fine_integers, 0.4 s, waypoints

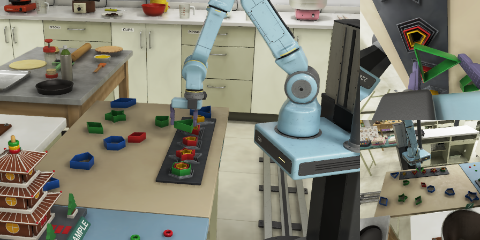R 423 -100 878, 6 12 -99, 90 -44 0, 69. Base. Camera 919 1495 1527, -25 -90 -36, -96 27 0
42340,-10034,87783,-25981,-16268,-1707,6903,0,0,0

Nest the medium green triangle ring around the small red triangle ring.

37994,-14890,86869,-25831,-16489,-1697,6330,-2,-8,-5
